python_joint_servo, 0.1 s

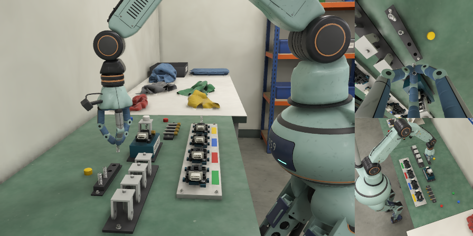R joints 3 38 94 1 41 70, 520 -30 86, 0 1 -100, 27 -96 -1, 4, tips 0 -9 146, 10 5 146, -9 5 146. Torso joints 278. Base. Camera 471 773 364, -14 -95 -27, -99 15 -2
arm.servo_j([0.059, 0.660, 1.642, 0.022, 0.710, 1.222])
arm.gripper.move(0.004)
arm.move_thumb(0.000, -0.009, 0.146)
arm.move_index(0.010, 0.005, 0.146)
arm.move_middle(-0.009, 0.005, 0.146)
torso.move(0.278)
base.move(0.000, 0.000, 0.000)

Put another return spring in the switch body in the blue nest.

arm.servo_j([0.110, 0.539, 1.787, 0.033, 0.690, 1.163])
arm.gripper.move(0.000)
arm.move_thumb(0.000, 0.001, 0.141)
arm.move_index(-0.004, -0.002, 0.138)
arm.move_middle(0.004, -0.003, 0.138)
